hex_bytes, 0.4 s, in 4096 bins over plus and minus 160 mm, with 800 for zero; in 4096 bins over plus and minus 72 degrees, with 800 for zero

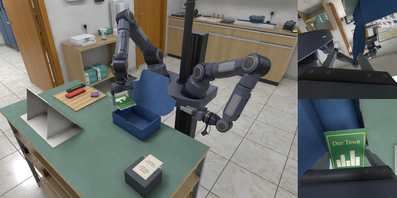R -151 634 1001, 0 100 0, -82 0 -58, 104. L 207 630 915, -75 1 66, -59 -43 -68, 64. Base. Camera 770, 0 53 85, 100 0 0

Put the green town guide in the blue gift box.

A816D38F08067F46A22548038017F68008008006AC800800800
